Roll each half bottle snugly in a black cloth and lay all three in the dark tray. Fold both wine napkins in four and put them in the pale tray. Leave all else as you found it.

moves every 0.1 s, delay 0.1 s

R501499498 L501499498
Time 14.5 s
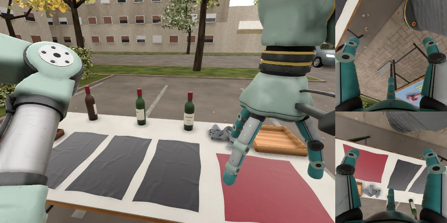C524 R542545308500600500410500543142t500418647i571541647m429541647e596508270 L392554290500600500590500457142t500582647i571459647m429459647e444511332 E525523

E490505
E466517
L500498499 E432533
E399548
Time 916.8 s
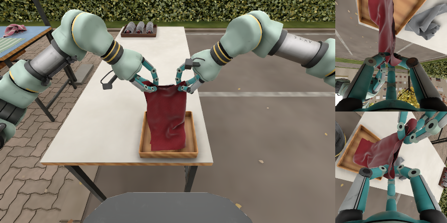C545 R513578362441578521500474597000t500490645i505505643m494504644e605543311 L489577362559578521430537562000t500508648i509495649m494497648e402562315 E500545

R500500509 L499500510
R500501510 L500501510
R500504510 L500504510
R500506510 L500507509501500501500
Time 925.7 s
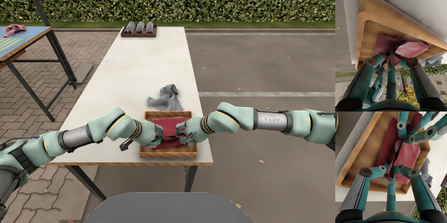C545 R515630348451580534494459591000t500490645i505504643m494504644e610573305 L492630346544581539419516557000t500507648i509495649m494498648e400596302 E500545

R501501496
R501500497 L500500497
hold
R500499498
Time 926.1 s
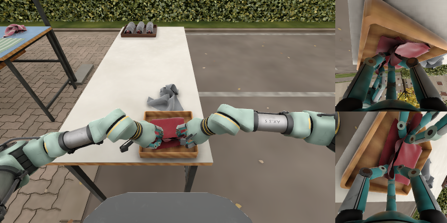C545 R516631347451580533494459591000t500490645i505504643m494504644e610573305 L492631345544581539419516557000t500507648i509495649m494498648e400596301 E500545

L500499499
hold
R500499499
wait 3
R500499500
hold
hold
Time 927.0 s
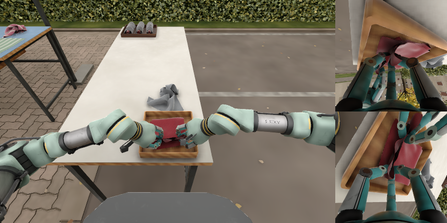C545 R516631347451580533494459591000t500490645i505504643m494504644e610573305 L492631345544581539419516557000t500507648i509495649m494498648e400596301 E500545

hold
Lm519510487
Rt500506496i495496496m505496496 Lt500490493i484509489m512506491
R500498499t500497500i504501501m496502501 L499498499t500503497i498501495m499498496
R500497499t500491501i511505503m489505503 L499497500t500511499i507496498m490493499
R500497499499499500500t500491501i512506503m488506503 L499497500500500499500t500513500i509494499m489492500
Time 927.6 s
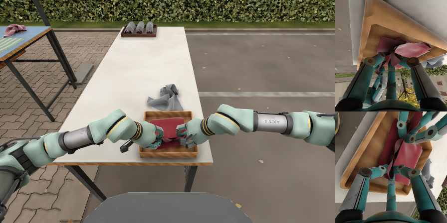C545 R516631347451580533494459591003t500488645i507505644m493505644e610573305 L492631345544581539419516557002t500509646i509495647m493497645e400596301 E500545

R499497499t500493501 L500497500i509494500m489492501
R499497499i504502501m496502501 Lt500504500i505497500m495497501
R499497499 Li501499500
Rt500501500 L500497500t500499500
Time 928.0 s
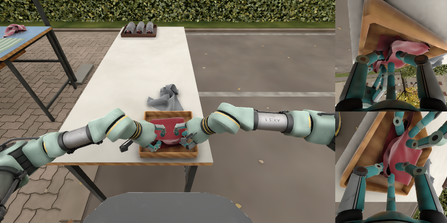C545 R515631347450581532494460591024t500480646i517510646m483510647e610573305 L492631346545581539420517557025t500521647i517490646m482490646e400596301 E500545

Rt500501500
Lm501500500
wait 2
R501497498 L499497497
R502495497 L499496496
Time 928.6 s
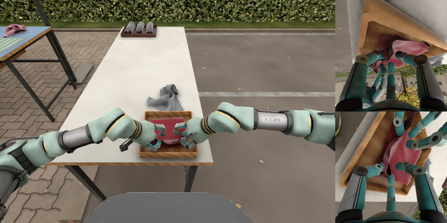C545 R515630347450581532494460591024t500480646i517510646m482510647e610572305 L492630346545581539420517557023t500520647i517490646m483490647e400596301 E500545

R503493495 L497493494
R504491494 L496492493
R505489493 L495489491
R507487492 L494488491
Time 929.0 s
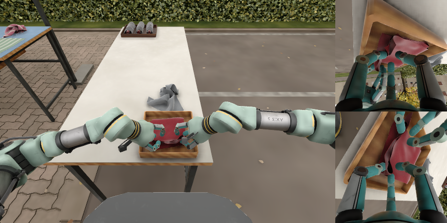C545 R517628346450581532494460591024t500480646i517510646m482510647e612571304 L491628344545581539420517557023t500520647i517490646m483490647e398595301 E500545

R507486493 L494486492
R508486494500500499500 L493486493500499501500
R508487496 L493486495
R509487496 L492486496
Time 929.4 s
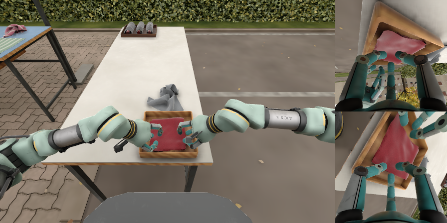C545 R520624344451581532493459591024t500480646i517510646m482510647e615568303 L488624342544581539419517556023t500520647i517490646m483490647e396592301 E500545

R509487497 L491487497
R509486498 L491487497
R509486498 L491487497
R509486498 L491486497
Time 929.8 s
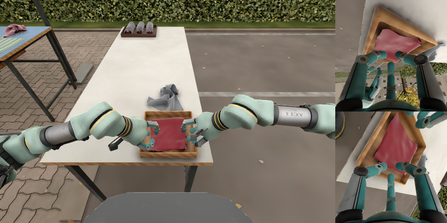C545 R523619343451581532493460591024t500480646i517510646m482510647e618564301 L485619341544581539419516556023t500520647i517490646m483490647e393589301 E500545

R510487498 L491486497
R510486498 L490487498
R510487498 L490487498
R510487498 L489487498e490489497
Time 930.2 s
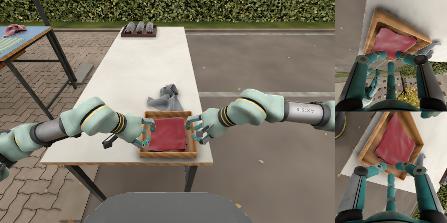C545 R526615343451581532493460591024t500480646i517510646m482510647e621561298 L482615340544581539419517556023t500520647i517490646m483490647e390586300 E500545

R511487498 L489486498
R511486498 L489487498
R512487498 L488486499
R511487499e507491493 L488487499
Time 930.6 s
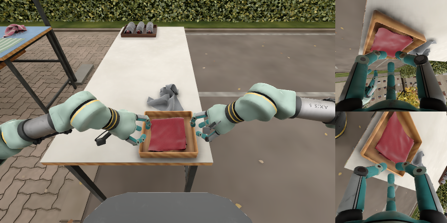C545 R531610343451581532493460591024t500480646i517510646m482510647e624558295 L478610340544581539419516556023t500520647i517490646m483490647e387582298 E500545

R510488499e506491494 L489488499
R508490499e505492495 L490490499
R507493499 L493493499
R505494499 L495494499
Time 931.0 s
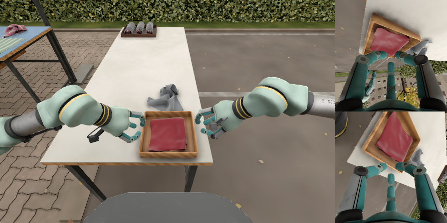C545 R534607343451581532493460591024t500480646i517510646m482510647e626555293 L474607340544581539419517556023t500520647i517490646m483490647e384579297 E500545

R503496499 L497496499
hold
hold
hold
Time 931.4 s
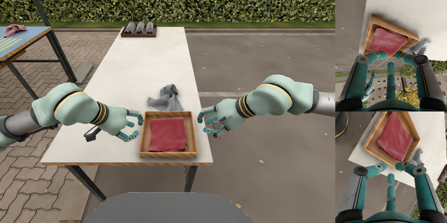C545 R535606343451581532493460591024t500480646i517510646m482510647e627555292 L473606340544581539419517556023t500520647i517490646m483490647e383579296 E500545

hold
B499504498
B496510494
B493517489
B491525485
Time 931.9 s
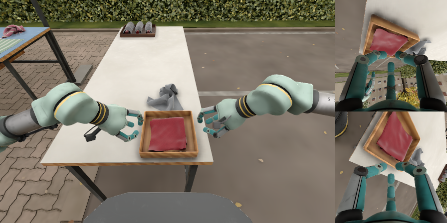C545 R535606342451581532493460591024t500480646i517510646m482510647e625555291 L472606340543581539419516556023t500520647i517490646m483490647e382579295 E500545

B489532481
B487539478
B485545474
B483550470
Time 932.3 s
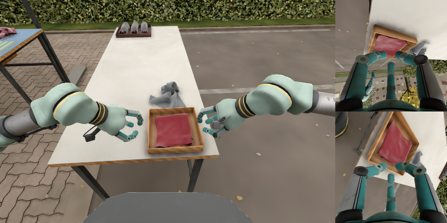C545 R535606343451581532493460591024t500480646i517510646m482510647e626555292 L472606340544581539419516556023t500520647i517490646m483490647e382579296 E500545

B481555467
B480559465
B479563463
B478565462
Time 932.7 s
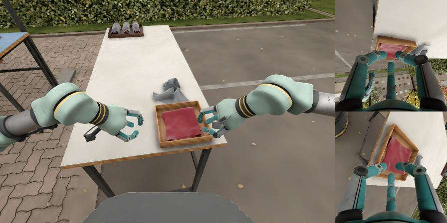C545 R535606343451581532493460591024t500480646i517510646m482510647e626555292 L473606340544581539419516556023t500520647i517490646m483490647e383579296 E500545

B478567460
B478569459
B477570459
B477569460
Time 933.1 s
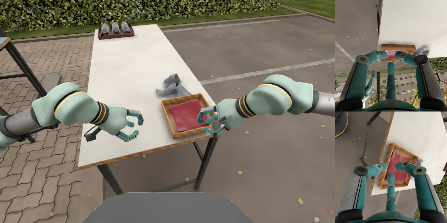C545 R535606343451581532493460591024t500480646i517510646m482510647e627555292 L473606340544581539419516556023t500520647i517490646m483490647e383579296 E500545

B478567461
B479565462
B479562463
B480558465
